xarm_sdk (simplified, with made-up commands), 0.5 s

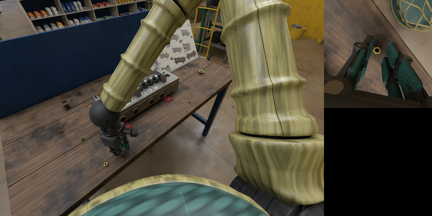R 434 25 35, 0 1 -100, -79 61 1, 25. Base. Camera 124 -31 571, 63 -26 -73, -38 -92 0
arm.set_servo_cartesian([434.1, 25.3, 35.0, 179.7, 0.5, -127.6])
arm.set_gripper_position(193)
base.move(0.0, 0.0, 0.0)

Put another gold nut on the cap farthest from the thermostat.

arm.set_servo_cartesian([435.6, 25.8, 20.1, 179.8, 0.5, -132.4])
arm.set_gripper_position(167)
base.move(0.0, 0.1, 0.0)
